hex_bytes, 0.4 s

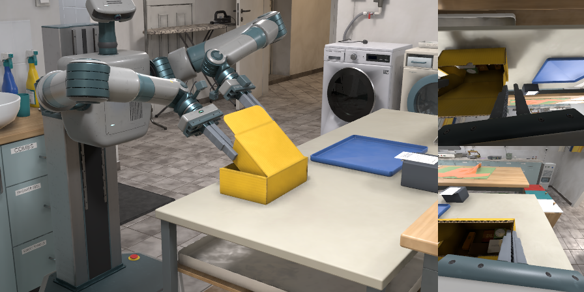R 39 452 1497, 66 56 -51, -66 10 -74, 2. L 145 409 1703, 63 62 -45, 52 8 85, 16. Base. Camera 570, 0 28 96, 100 0 0

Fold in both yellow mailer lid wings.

8058057FD800800800F9D69660055A7E5B49919DF6800800800
